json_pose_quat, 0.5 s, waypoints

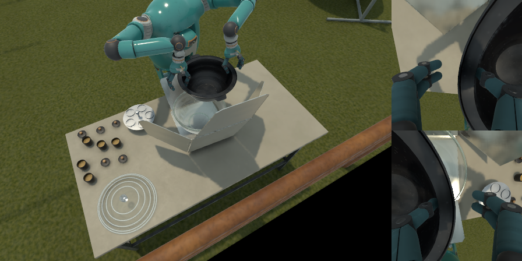R 438 -269 323, 14 -18 -97, -26 -96 13, 57, tips 0 -40 146, 12 34 146, -12 34 146. L 524 58 324, 20 11 -97, -23 -96 -15, 56, tips 0 40 145, 12 -33 147, -12 -34 147. Base. Camera 1136 -692 1185, -41 32 -85, 61 79 0
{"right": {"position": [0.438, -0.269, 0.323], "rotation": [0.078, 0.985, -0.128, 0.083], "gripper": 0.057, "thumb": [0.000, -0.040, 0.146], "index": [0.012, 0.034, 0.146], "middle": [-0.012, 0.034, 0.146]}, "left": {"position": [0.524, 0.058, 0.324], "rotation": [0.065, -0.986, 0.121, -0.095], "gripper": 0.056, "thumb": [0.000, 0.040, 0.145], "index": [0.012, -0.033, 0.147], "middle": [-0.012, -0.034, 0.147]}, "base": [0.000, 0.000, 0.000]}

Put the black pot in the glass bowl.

{"right": {"position": [0.475, -0.357, 0.268], "rotation": [0.089, 0.983, -0.140, 0.081], "gripper": 0.040, "thumb": [0.000, -0.004, 0.135]}, "left": {"position": [0.572, -0.007, 0.268], "rotation": [0.078, -0.985, 0.120, -0.100], "gripper": 0.040, "thumb": [0.000, 0.005, 0.135], "index": [0.012, -0.034, 0.147]}}
